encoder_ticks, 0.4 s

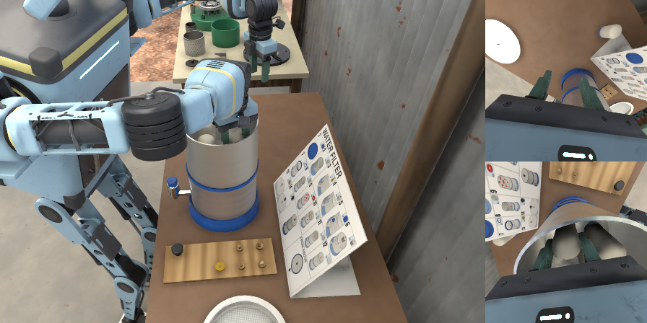R joints 111 -1 -104 87 -81 77 132, 407 75 302, 0 -1 -100, -73 -68 0, 47. L joints 107 67 -90 113 93 -93 -90, 414 347 361, 0 0 -100, 70 -72 0, 55. Torso joints 497. Base. Camera 612 -654 962, -18 70 -69, 97 24 -1
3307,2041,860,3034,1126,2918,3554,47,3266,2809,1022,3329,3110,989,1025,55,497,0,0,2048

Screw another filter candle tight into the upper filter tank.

3306,2047,863,3038,1131,2916,3558,57,3267,2809,1023,3330,3110,988,1026,55,497,0,0,2048
